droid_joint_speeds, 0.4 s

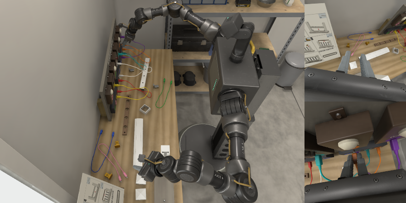R joints 104 41 -122 64 -46 8 -65, 740 -442 986, 49 4 -87, 9 -100 0, 12. L joints 148 87 -116 102 -76 16 -93, 491 544 1176, 64 -30 -71, -42 -91 0, 26. Torso joints 735. Base. Camera 399 877 2101, 5 -58 -81, -100 -9 0

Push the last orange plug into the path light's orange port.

[-0.04, -0.09, -0.01, -0.18, 0.01, 0.09, -0.04, 1.00, -0.01, -0.01, -0.01, -0.01, 0.02, 0.00, 0.00, 0.76, 0.000, 0.000, 0.000, -0.002]
